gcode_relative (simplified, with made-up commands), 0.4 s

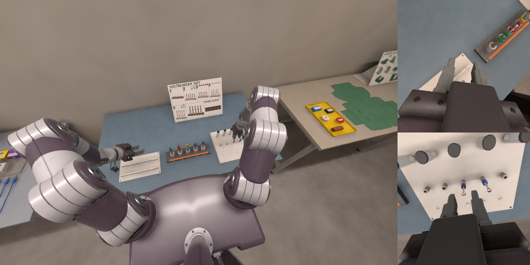R 417 -382 95, -1 0 -100, 0 -100 0, 30. L 421 248 179, 43 -52 -74, -76 -65 1, 34. Base. Camera 11 -16 890, 53 -12 -84, -23 -97 0

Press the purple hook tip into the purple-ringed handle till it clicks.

T1 G91 G1 X-0.5 Y-0.3 Z-34.9
